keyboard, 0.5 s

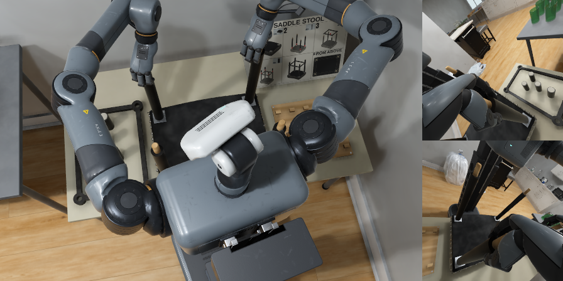R 153 1085 701, 7 100 7, -53 10 -84, 30, tips 16 25 123, 26 72 125, 6 72 125, -14 66 121. L -215 1087 629, 3 99 11, 24 -11 97, 30, tips 17 -24 124, 26 -69 125, 6 -71 125, -14 -63 121. Base. Camera 1550, 0 94 34, 100 0 0

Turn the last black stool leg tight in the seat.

R> s1 i1 e31 x15 L> d2 r1 w1 e61 x15
